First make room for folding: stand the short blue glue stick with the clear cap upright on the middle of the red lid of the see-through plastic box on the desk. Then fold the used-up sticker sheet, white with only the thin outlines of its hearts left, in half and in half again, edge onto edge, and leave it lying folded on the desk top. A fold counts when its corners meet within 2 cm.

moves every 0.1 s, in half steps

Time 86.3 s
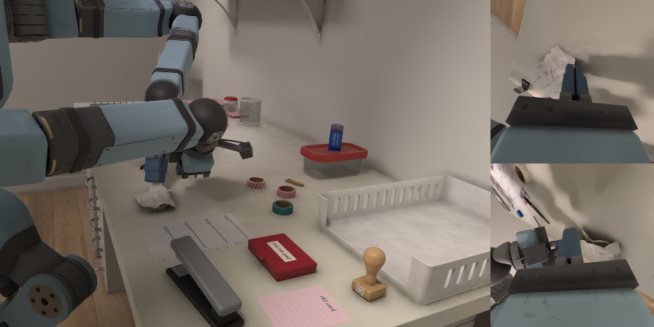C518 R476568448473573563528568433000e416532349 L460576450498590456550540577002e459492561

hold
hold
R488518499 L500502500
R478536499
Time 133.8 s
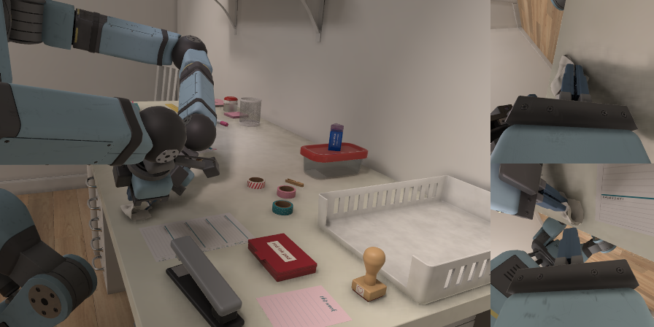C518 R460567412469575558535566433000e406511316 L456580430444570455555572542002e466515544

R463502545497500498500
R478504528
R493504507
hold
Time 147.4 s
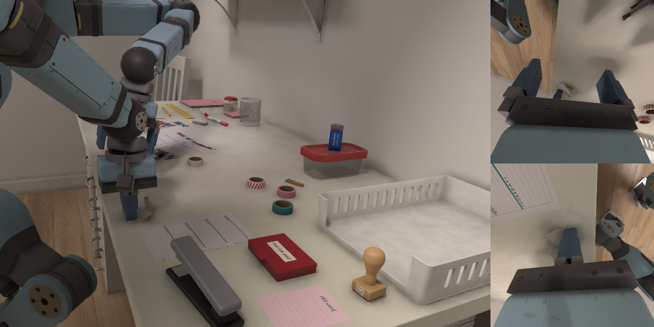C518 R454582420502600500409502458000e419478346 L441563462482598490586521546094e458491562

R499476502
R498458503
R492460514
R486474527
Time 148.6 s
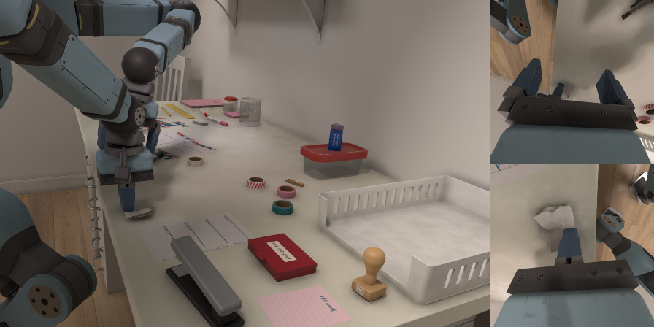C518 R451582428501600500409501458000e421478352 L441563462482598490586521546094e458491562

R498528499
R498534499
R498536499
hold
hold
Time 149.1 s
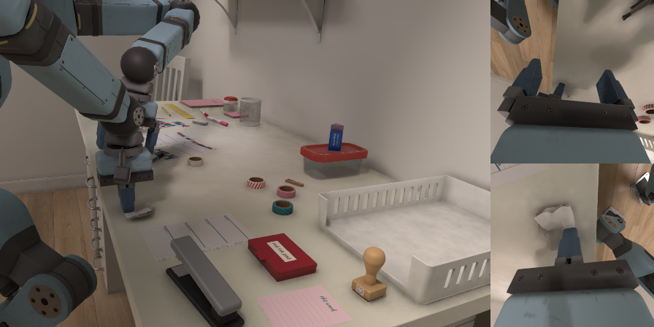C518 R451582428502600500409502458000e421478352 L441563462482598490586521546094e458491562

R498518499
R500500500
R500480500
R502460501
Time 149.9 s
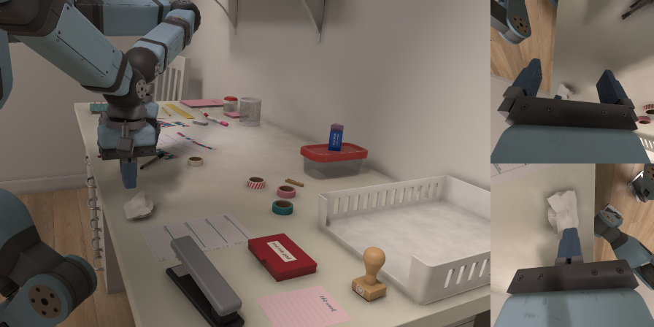C518 R452570429501600500409501458000e419471350 L442563462482598490586521546094e458491562

R500500500
hold
R500504500
R503522502e505510511
R508540503e508522516
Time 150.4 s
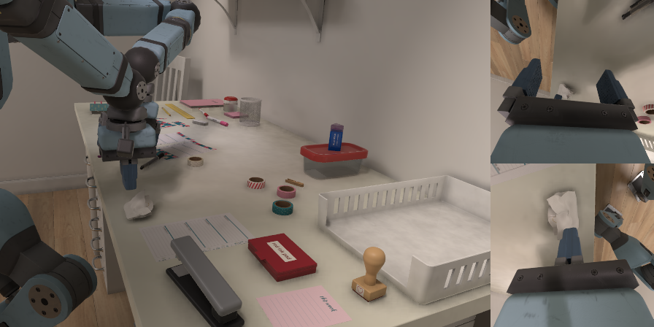C518 R452572429501600500409501458000e419472351 L441563462482598490586521546094e458491562

R508544503e510528514
R507538505
R505530503500500500500
R503526502
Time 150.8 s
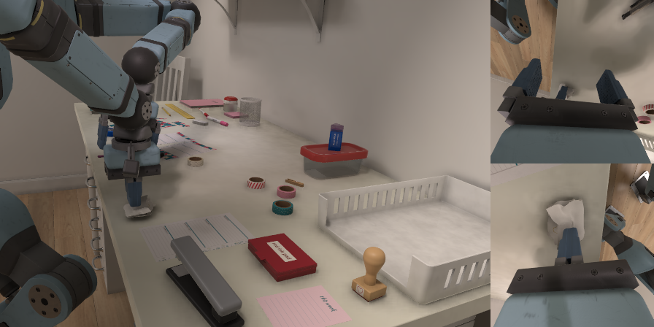C518 R454580430501600500409501458000e421478353 L442563462482598490586521546094e458491562

R502524501
R500522500
R500530500
R500536500
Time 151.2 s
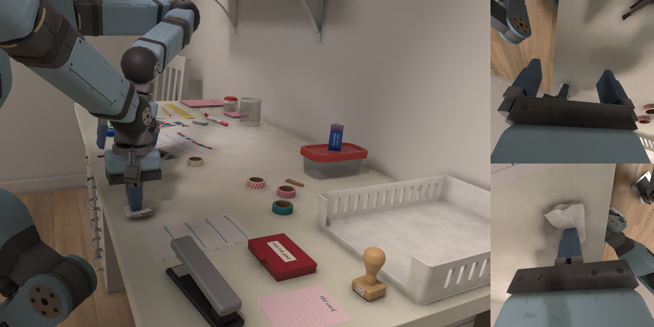C518 R454582430501600500409501458000e421479354 L441562462482598490586521546094e458491562

R500538500
hold
hold
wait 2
R500520500
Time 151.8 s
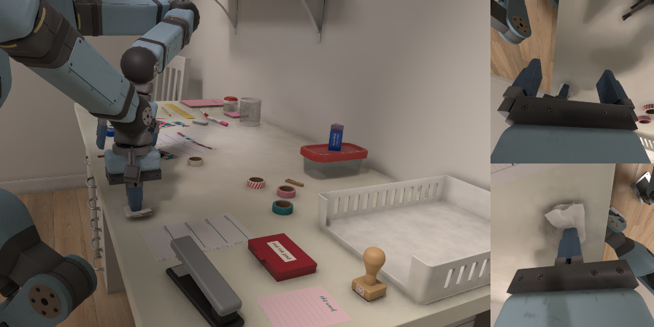C518 R454582430501600499409501458000e421480354 L441563462482598490586521546094e458491562

R500500500
R498480499
R498460499
R497444498
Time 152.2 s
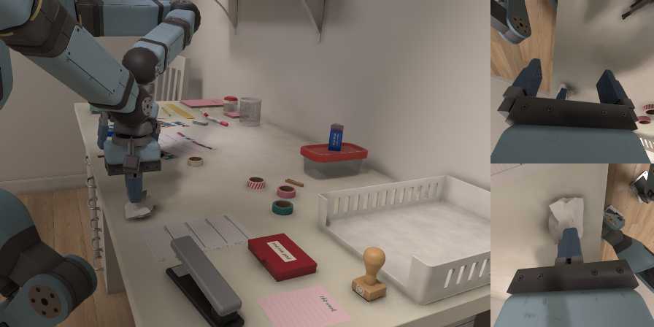C518 R454576430501600500409501458000e420476353 L442563462482598490586521546094e458491562

R497446498
R498466499
hold
hold
hold
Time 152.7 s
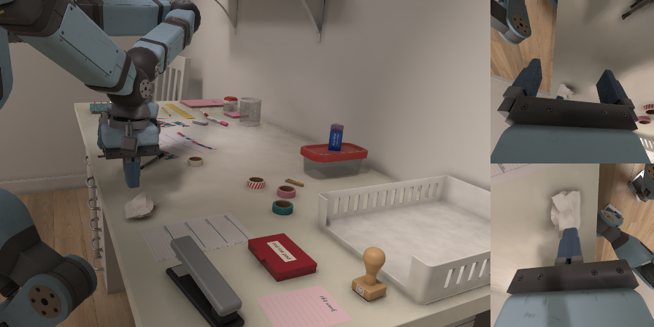C518 R453570429501600500409501458000e419472351 L442563462482598490586521546094e458491562

R520514492500510500500
R536528487500518500500
R531536487500514500500
R516536494500506500500
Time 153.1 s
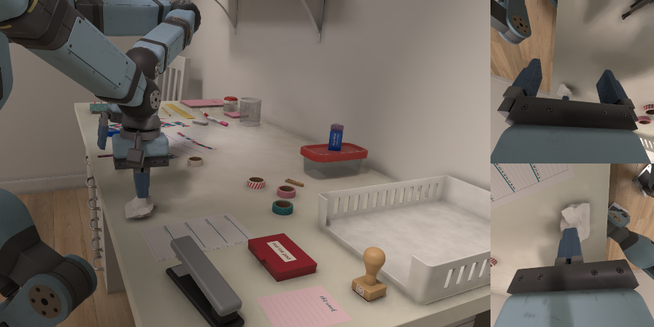C518 R459575427500600500406500466000e420476351 L442563462481598490586521546094e458491562

R507534500
R503534502
R502532501
R500528500
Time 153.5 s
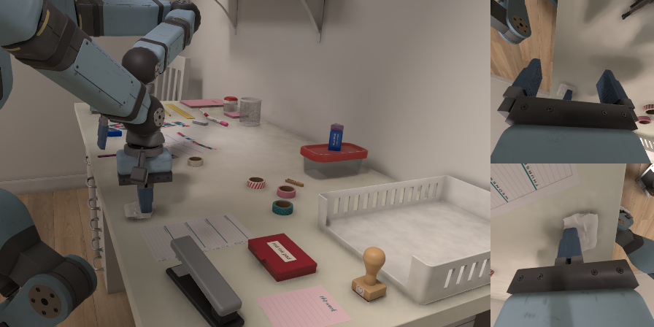C518 R460582427500600500406500467000e421481353 L442563462482598490586521546094e458491562

R498528499
R498536499
R498538499
hold
hold
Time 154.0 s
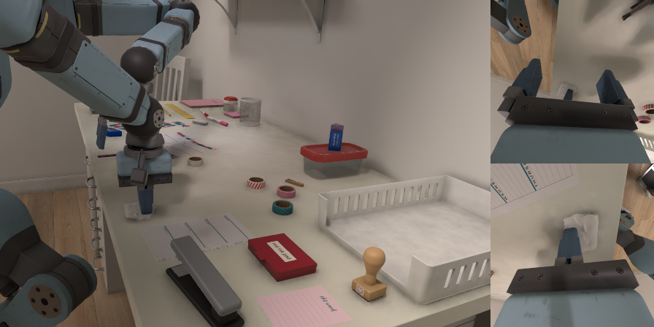C518 R460582427501600500406501467000e421481353 L441563462482598490586521546094e458491562

hold
hold
R498518499
R498498499
R496476502
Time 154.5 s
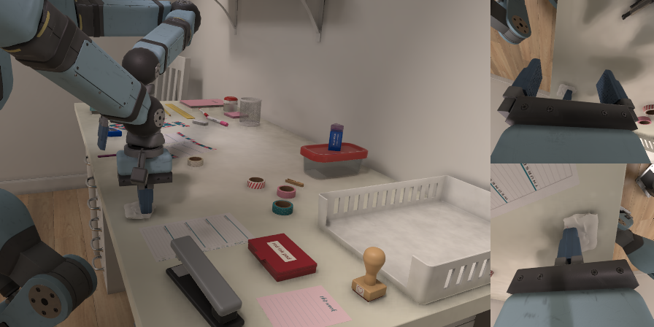C518 R460581427500600500406500467000e421481353 L442563462481598490586521546094e458491562

R492454504e492460497
R484444508e491456496
R480446511e491460496
R485468507
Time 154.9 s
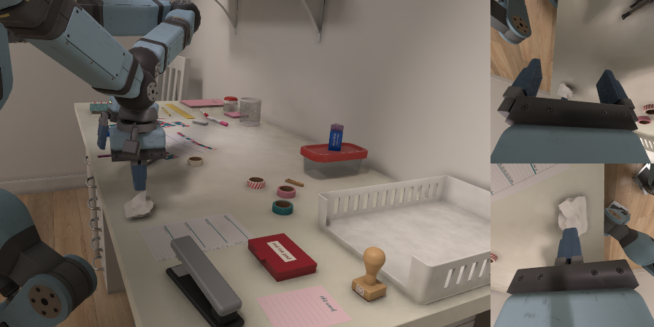C518 R457569429501600500406501467000e419472352 L442563462482598490586521546094e458491562

hold
R500500500
hold
R501504498500498500500
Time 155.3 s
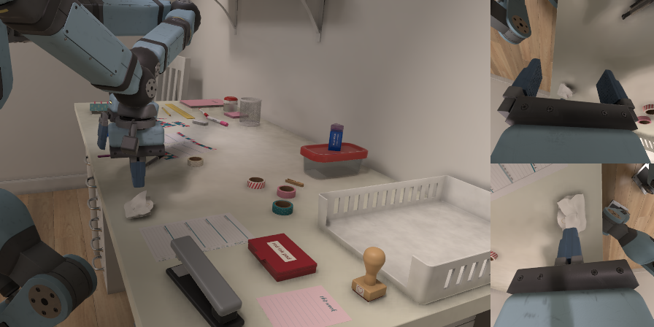C518 R456569429501600500406501466000e419471352 L442563462482598490586521546094e458491562

R501520488500486500500
R499536480500476500500
R500540483500480500500
R501538491500490500500
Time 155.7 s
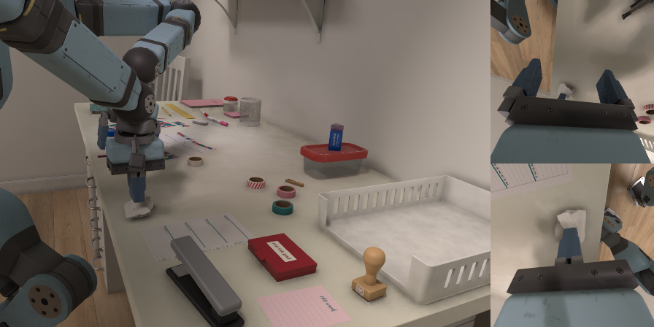C518 R456576426501600500411501454000e420476350 L442563462482598490586521546094e458491562

R502534497500496500500
R503530500 L498502499501500498488
R502526501 L493504490506500487500
R500522500500498500500 L485506480512500476476
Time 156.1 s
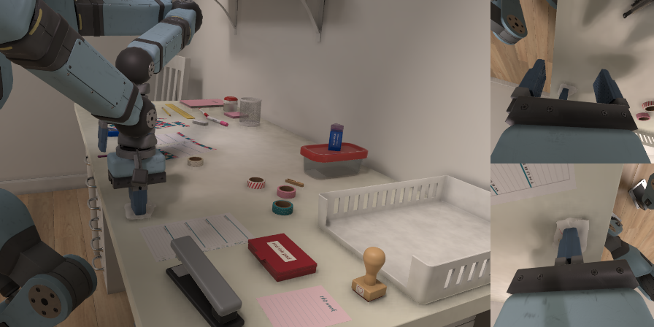C518 R457582426501600500412501453000e421480351 L440563460488599494588514546072e460490560

R497516498500484500500 L482508473514502473500e537478423
R495516497500472500500 L482510473514502473489
R493516495500466500500 L482508473514502473500
R492516494499464502500 L482506473514502473488
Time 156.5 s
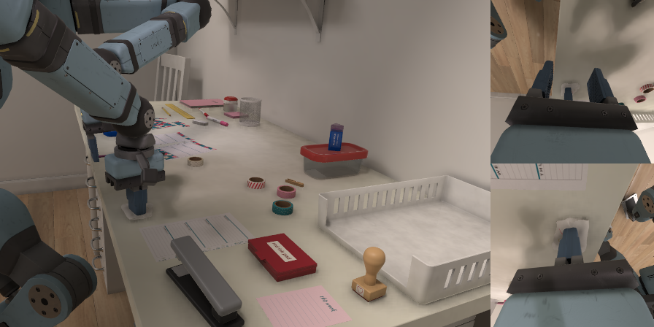C518 R456582426501600501424501436000e420481350 L436565454509599504589490545049e468486542

R492516494499464502500 L482506473514500473500
R492516494499464502500 L482508473512500472488
R492516494499464502500 L482506473512502472500
R492516494499464502500 L482506473515502472488
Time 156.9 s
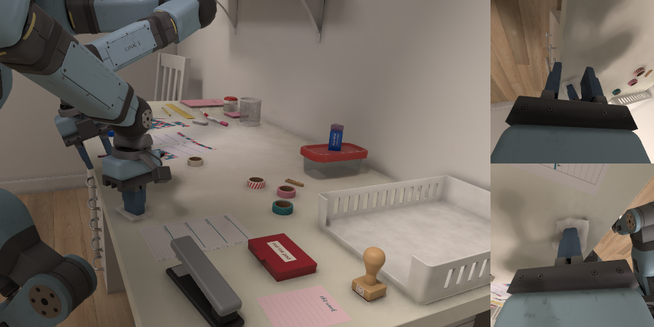C518 R455582425501600501444501417000e420482348 L432566448531594514584466542025e473485519

R492516494500464500500 L482506473515502472500
R492516494500464500500 L482504473514502473488
R492516494499462502500 L485504472514502473500e493496392
R492516494499464502500 L490506473514502473489e485500394
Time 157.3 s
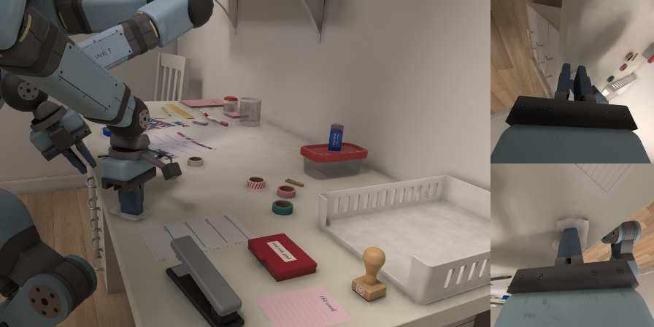C518 R454582424501600501469501405000e420483346 L428567442550583524575444536001e473485494

R490516493499464502500 L494508474514500473500e482498401
R492516494499464502500 L500508473513500475500e475486404
R492516494499464502500 L504510473508502481500e473474420
R492516494499464502500 L507510473505502489500e477480442
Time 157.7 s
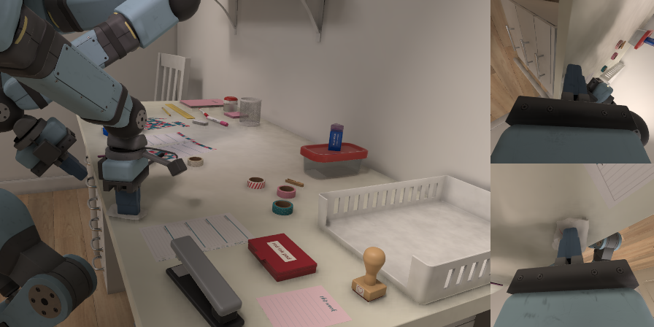C518 R453582424501600501495501400000e420483345 L428569436564571529564430531000e467482473

R492516494499464502500 L511512471505500493500e485500462
R492516494499464502500 L515514472505500493500
R492516494500464500500 L521514473503500492500
R492516494500464500500 L524514473503500492500
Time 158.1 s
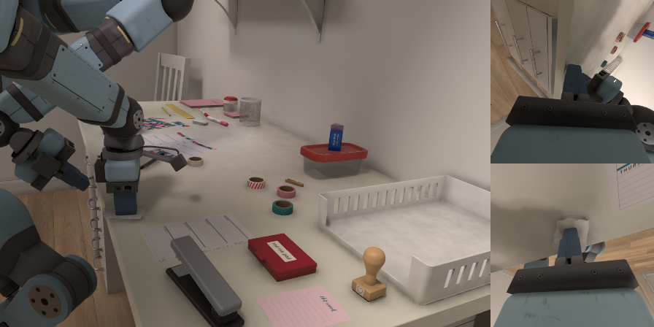C518 R452582423501600501522501403000e419484343 L432572430568566532560425529000e465483466

R493516493499464502500 L524516473503500492500
R493518493498466503500 L524516473503502492500
R495520494498478506500 L522514472505502493500
R495524497496492509500 L522514472505500493500
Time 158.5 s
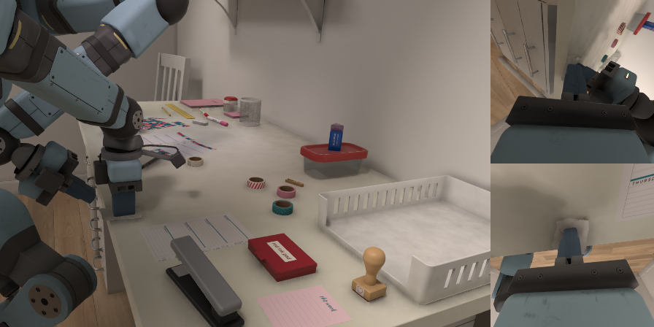C518 R451582422499600500541501409000e419485342 L437575424572561533556421526000e463485461

L525516471503500492500
R495524497499500504500 L525514476503500492500
L516508484
L505504493
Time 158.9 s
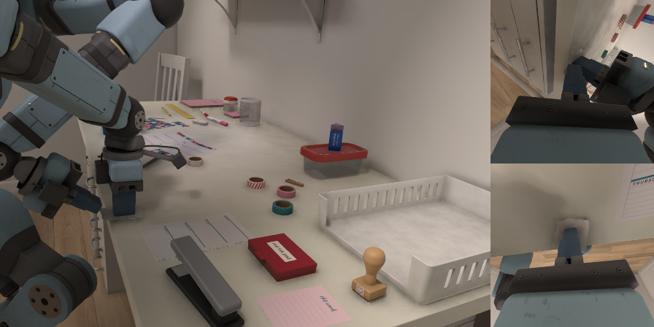C518 R451582422498600499541500409000e419485343 L440577420574557535552418524000e461486457

L501502498500502500500
hold
hold
R493524495497494508500 L502504501
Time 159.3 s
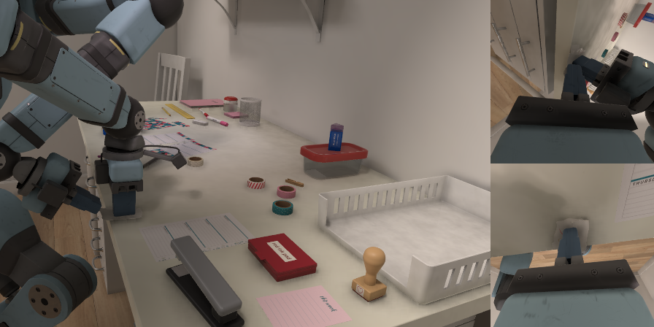C518 R451582422497600499542500409000e419485343 L440577419575557534552418524000e461486457

R490522493498488510500 L502508501501500498500
R487522494496486512500 L500510500
R487522494496488512500e505512511 L500508500
R489524495
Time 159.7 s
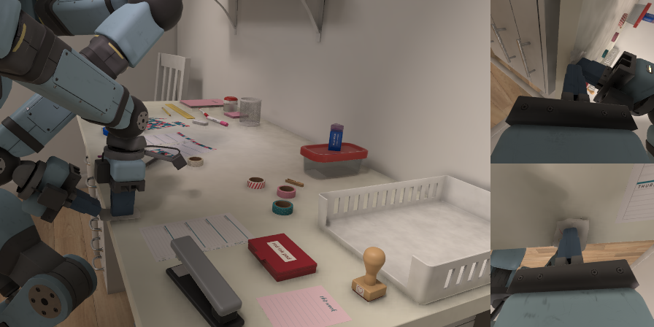C518 R450582422493600497550501413000e419485343 L440579420575556534551417523000e461488456

R491526496498498506500
hold
R492526497
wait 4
L503506500
L504510501
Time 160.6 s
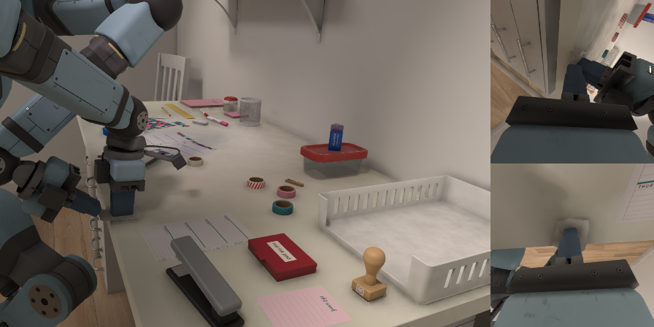C518 R450582422493600497550501413000e419485344 L440579420575556534551417523000e461488456

L507512500
L507514500
L507514500e498502496
L507512500
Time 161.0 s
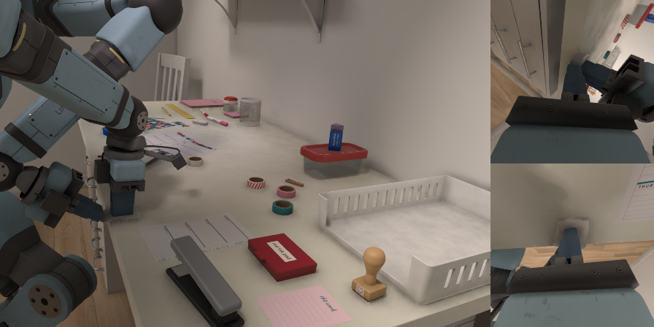C518 R450582422493600497550501413000e419485344 L441581420575556534551417523000e461489456

L506512499
L504512501500500500500
L504512501
L503514500
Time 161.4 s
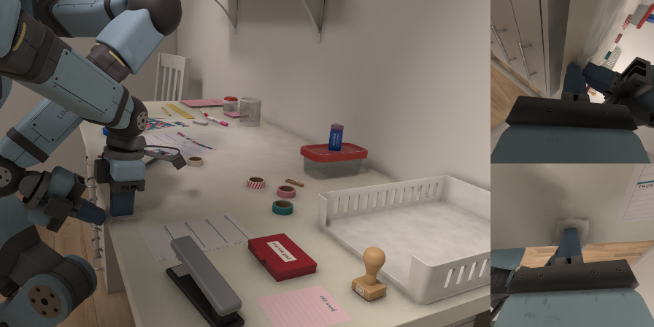C518 R450582422493600497550501413000e419485344 L442583420575556534551417524000e460490456

L503514500
L504514501
L504516501e494504491
L504520501e492500487
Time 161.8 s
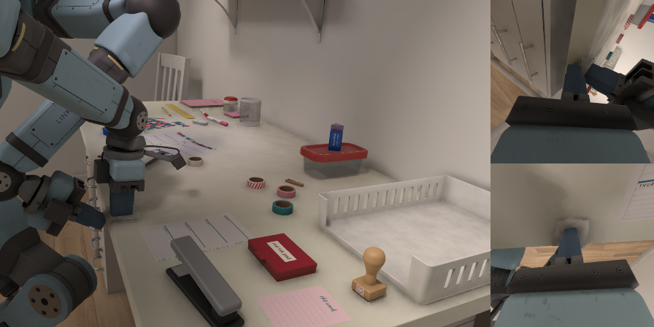C518 R450582422493600497550501413000e419485344 L441585420576556534551417523000e460491454

L508516503e494496491
hold
hold
L503502500
hold
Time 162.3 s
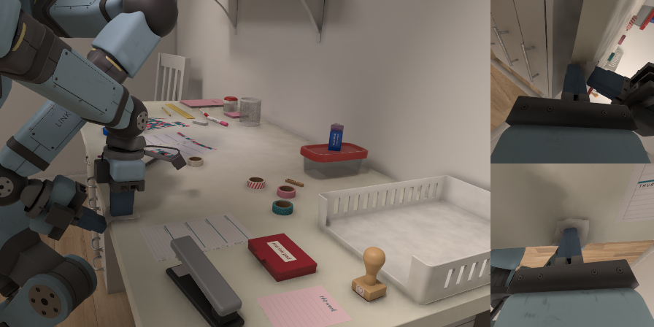C518 R450582422493600497550501413000e419485344 L442587420575556534551417523000e459491453

L495504497
L484504491
Re501526496 L483504490
Re501544491 L491504496
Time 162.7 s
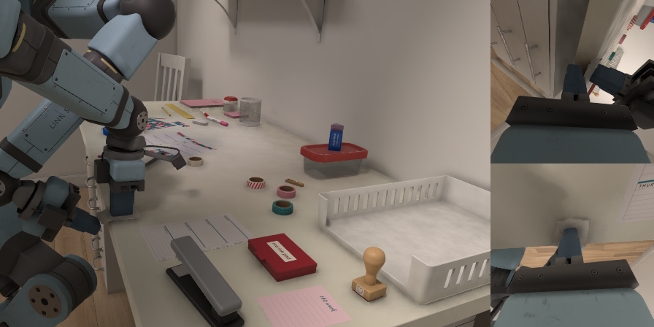C518 R450582422493600497550501413000e419486343 L439588419575556534551417524000e458492451

Re498556482
R494522498e497558480 L498500499
R495506497e495542482 L488496496
R500490500e497514490 L481490496
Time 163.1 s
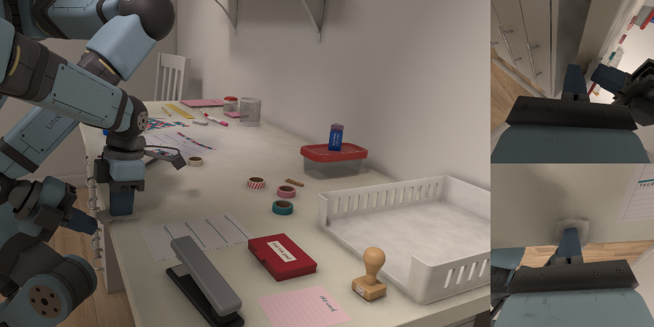C518 R450581421492600497550501414000e418494338 L438587418575556534551417524000e457492450

R509474504501500498500 L477482498
R520462507503500492500 L479480502
R527460507505500489500 L489488502
R527466507506500487500
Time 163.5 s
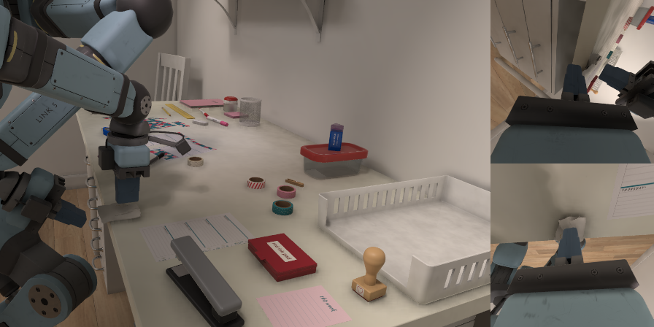C518 R453574423496600499550501414000e418491338 L433584418575556534551417524000e457491450

R515482503
R504494501
hold
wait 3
L497500500
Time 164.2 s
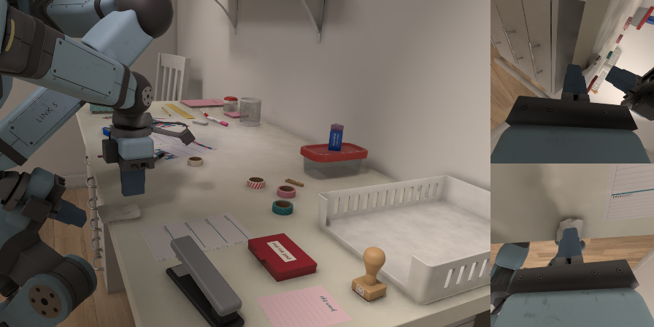C518 R455572423500600501550501414000e418490337 L434584418575556534551417524000e457491450

hold
hold
R509524504
R518546505
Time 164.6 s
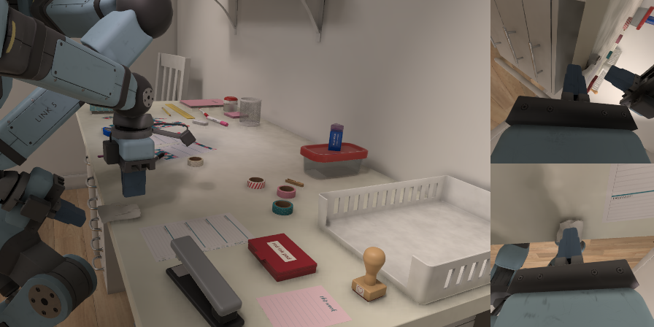C518 R456573423500600501550501414000e418491338 L433583418575556534551417523000e457491449

R515546503
R507532500
R502524501
R502520501
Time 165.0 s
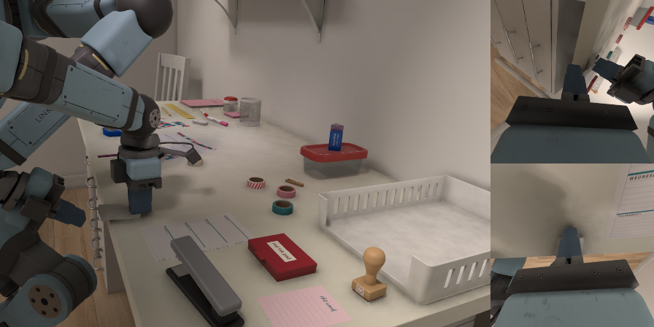C518 R458581424499600501550501414000e419496340 L433583418575556534551417523000e457491449

R500512500
R502510501
R511510505
R521510512
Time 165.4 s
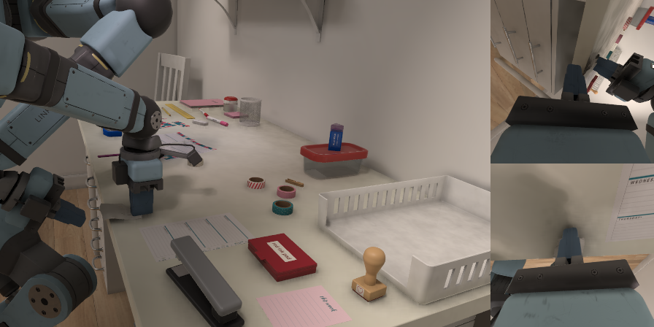C518 R459582424499600500550501414000e419497341 L433583418575556534551417523000e457491449

R526510516
R527510514
R527510514
R527510514
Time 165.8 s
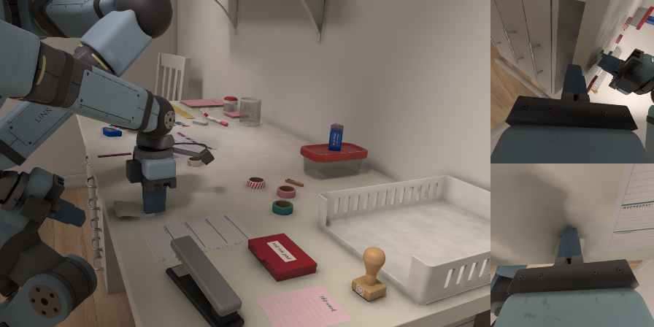C518 R464582427499600500550501414000e421499346 L433583418575556534551417523000e457491449

R527510514
R525510513
R516510509
hold
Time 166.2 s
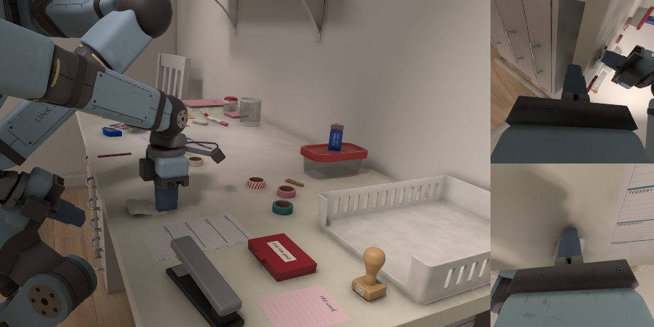C518 R470582430499600500550501414000e422500350 L433583418575556534551417524000e457491449

hold
hold
R500494500
R500480500501500498540
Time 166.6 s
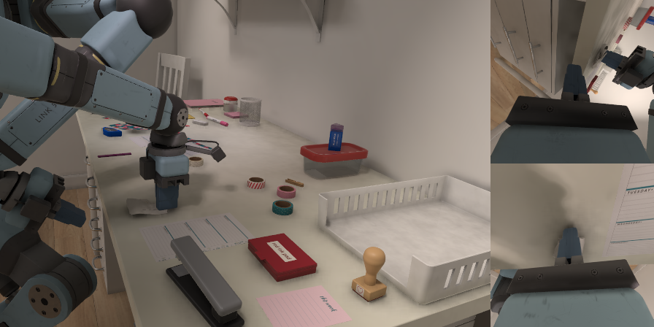C518 R470581430499600500550501414000e422500350 L433584418575556534551417523000e457491449

R494470501501500498540
R487462501500500500540
R482462502500500500540
R482466502500500500540
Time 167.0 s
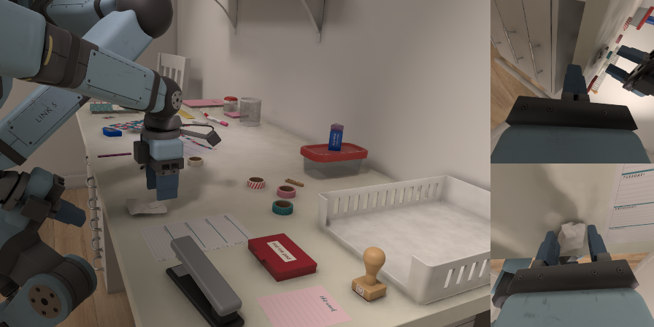C518 R467573430500600501550501414058e421495347 L433584418575556534551417523000e457491449

R489480502500500500540
R497494500500500500525
R500500500
hold
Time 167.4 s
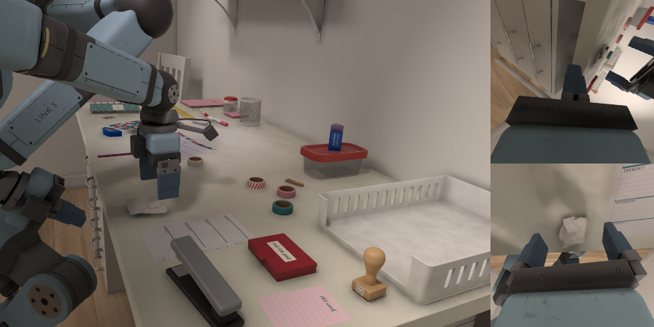C518 R466571431500600501550501414094e421493347 L433584418575556534551417523000e457491449

R501496496502498501500 L500498500499500502513
R507480476506490502500 L505484506489502509500
R511462454510482502500 L514470512478506517526
R513456443512478504500 L517464514473508520500
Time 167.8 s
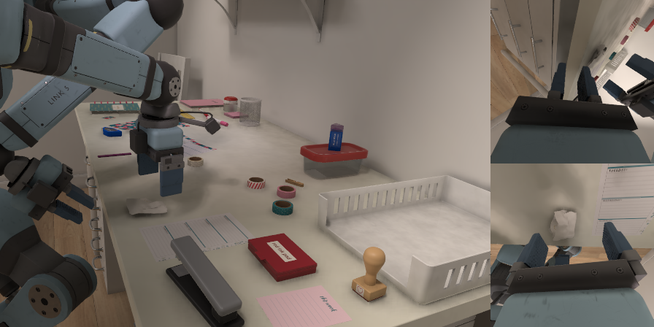C518 R467565424498600506558506419094e419492340 L435579420571566525559425531026e461487456

R514462439514476505500 L518462513473508520516
R515476434514478505500 L520466514475508522500
R515488430512480504500 L522474513475508522513e528466593
R517494427512480504500 L530486514473508520500
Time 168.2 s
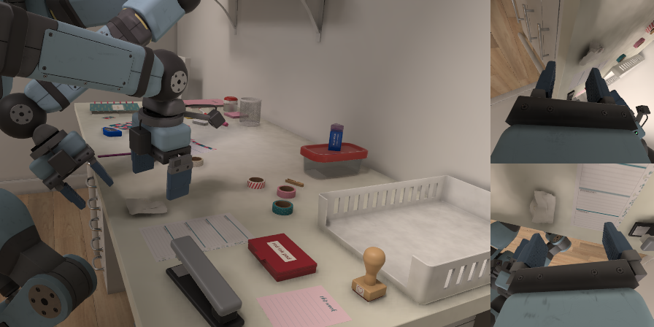C518 R471560409493599515571516431094e413493327 L440572423560580506572443540052e468478476

R515494430512482504500e475512453 L534494514473508520512
R507498459506490502500e484504471 L536498515473508520500
R504500488e494502491 L538502515473508520513
R502500501500500500500e500500500 L537504517475508522500
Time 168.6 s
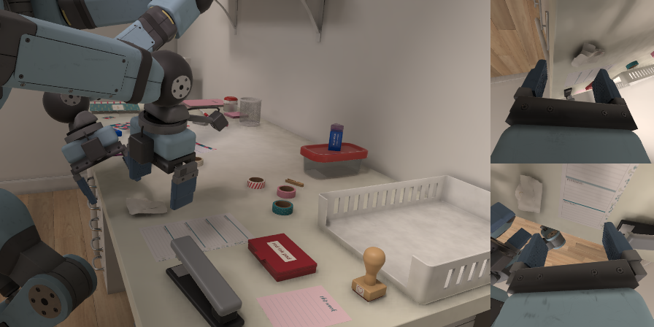C518 R472560401491598519575519437094e410495320 L448572426546588486582464545077e472477501

Re500500500 L538504515475508522512
R500500500 L540502513473508520500
L537504517473508520505
L530510514477508518500
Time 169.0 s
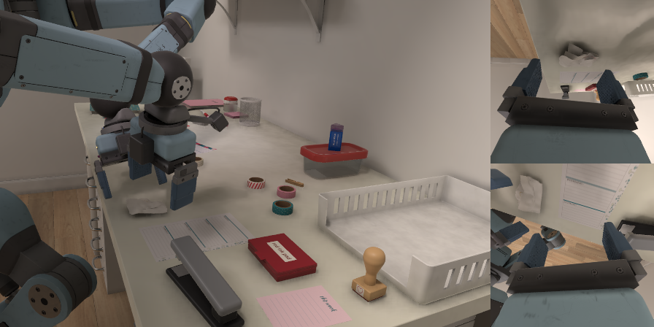C518 R472560401491598519575519437094e410495320 L456573430530589466589487544094e472481524

R500500500 L519518508480506515500
L510526502484504513500
L506528502488504511500
L502518501
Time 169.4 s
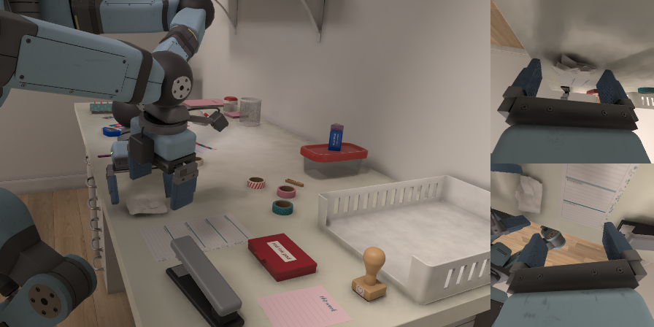C518 R472560401491598519575519437094e410495320 L459578430521587455591500542094e470487535

L500506503497500500500
hold
hold
hold
hold
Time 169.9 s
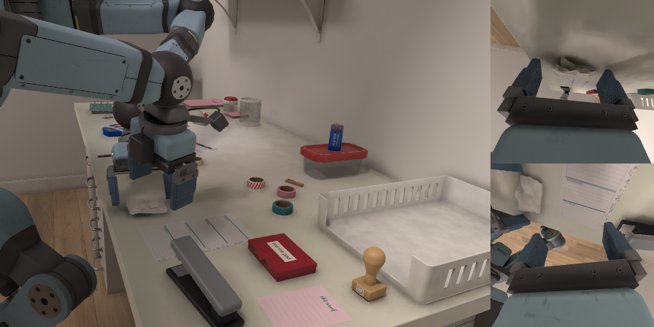C518 R472560401491598519575519437094e410495320 L458579431521587454591500542094e470488536

L500500497
L500498497
hold
hold
hold
